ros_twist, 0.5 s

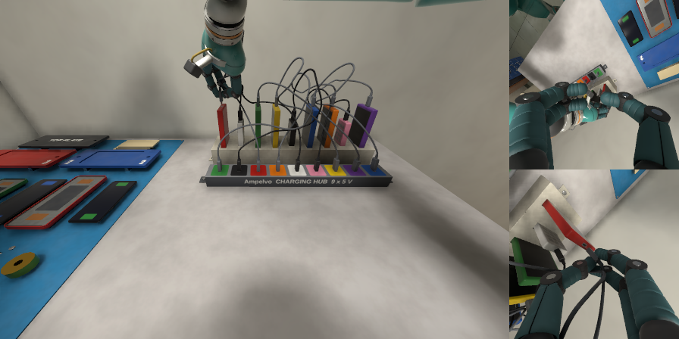R 653 76 188, 67 18 -71, 37 75 55, 0, tips 0 -5 142, 12 9 147, -12 -3 141. L 468 204 366, 1 -27 -96, 64 74 -20, 16, tips 0 17 129, 12 -16 130, -12 -16 130. Base. Head 0 33. Camera 197 0 258, 84 0 -54, 0 -100 0

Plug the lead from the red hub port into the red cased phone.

right_twist: {linear: {x: 0.000, y: -0.004, z: -0.018}, angular: {x: 0.02, y: -0.01, z: 0.03}}
right_gripper: {position: 0.000}
right_thumb: {thumb_x: 0.000, thumb_y: 0.000, thumb_z: 0.000}
right_index: {index_x: 0.000, index_y: 0.000, index_z: 0.000}
right_middle: {middle_x: 0.000, middle_y: 0.000, middle_z: 0.000}
left_twist: {linear: {x: 0.000, y: 0.000, z: 0.000}, angular: {x: 0.00, y: 0.00, z: 0.00}}
left_gripper: {position: 0.017}
left_thumb: {thumb_x: 0.000, thumb_y: 0.000, thumb_z: 0.000}
left_index: {index_x: 0.000, index_y: 0.000, index_z: 0.000}
left_middle: {middle_x: 0.000, middle_y: 0.000, middle_z: 0.000}
cmd_vel: {linear: {x: 0.000, y: 0.000}, angular: {z: 0.000}}
head: {pan: 0.00, tilt: 0.00}
